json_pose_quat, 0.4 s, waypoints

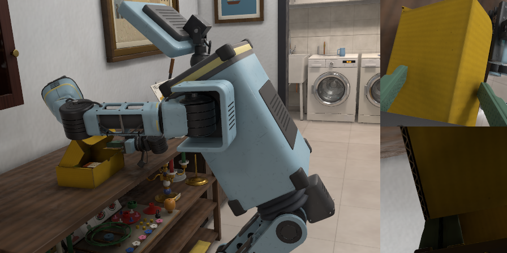R 556 -114 897, 100 2 -7, -2 100 -3, 2. L 576 -4 972, -16 -42 -90, -98 0 17, 91. Base. Camera -244 1238 1344, 31 -92 -25, -95 -31 -5
{"right": {"position": [0.556, -0.114, 0.897], "rotation": [0.681, -0.019, 0.732, -0.005], "gripper": 0.002}, "left": {"position": [0.576, -0.004, 0.972], "rotation": [0.210, 0.701, -0.675, 0.090], "gripper": 0.091}, "base": [0.000, 0.000, 0.000]}

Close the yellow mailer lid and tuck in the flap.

{"right": {"position": [0.557, -0.115, 0.897], "rotation": [0.678, -0.020, 0.734, -0.008], "gripper": 0.000}, "left": {"position": [0.581, -0.003, 0.956], "rotation": [0.206, 0.701, -0.676, 0.092], "gripper": 0.072}}
